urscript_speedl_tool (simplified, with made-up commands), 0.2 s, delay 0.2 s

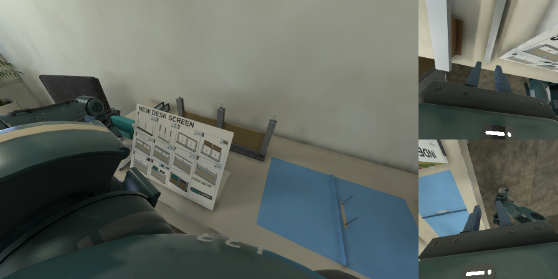R 442 280 -140, 0 100 0, -42 0 -91, 34. L -395 461 447, 1 100 0, 90 -1 -44, 31. Base. Head 41 42. Camera 570, 0 67 74, 100 0 0

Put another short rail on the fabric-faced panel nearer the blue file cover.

right: speedl(in_tool([0.000, 0.000, 0.000, 0.00, 0.00, 0.00]), a=5)
right: rq_move(176)
left: speedl(in_tool([0.001, 0.002, 0.070, 0.00, 0.00, 0.00]), a=5)
left: rq_move(184)
set_base([0.000, 0.000, 0.00])
set_head([0.00, 0.00])
